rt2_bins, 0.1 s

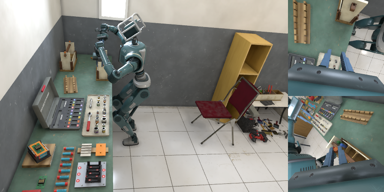R 334 -135 319, 15 71 -69, 76 -53 -37, 14. L 341 204 274, 1 -26 -97, -100 -3 0, 30. Base. Camera 303 1942 1143, -18 -81 -56, -98 15 11

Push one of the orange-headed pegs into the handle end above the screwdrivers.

0 126 141 127 133 119 138 254 128 128 128 128 128 128 184 128 128 128
